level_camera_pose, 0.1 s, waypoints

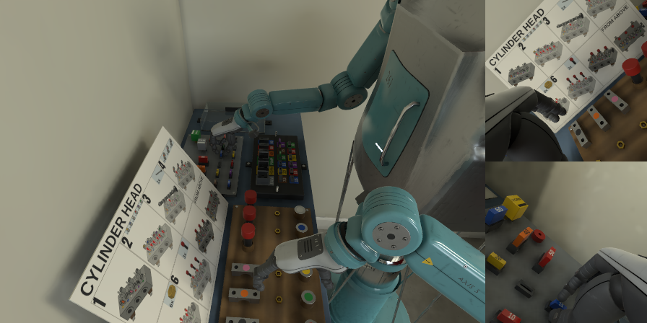R -74 624 797, -10 100 2, -98 -10 18, 4, tips 15 33 124, 16 61 125, 7 43 74. L 90 500 266, 3 100 0, 100 -3 -8, 96, tips 15 12 123, 21 -106 124, 4 -106 125. Base. Camera 647, 0 64 77, 100 0 0
R482656449490600502402490518004t500500500i500500500m500500500 L522625317503600500600497492096t500500500i500500500m500500500 B500500500

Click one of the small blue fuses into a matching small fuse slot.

R482656449490600501402490518000t500504500i499497500m500500499 L522625317502600500600498492096 B500499500
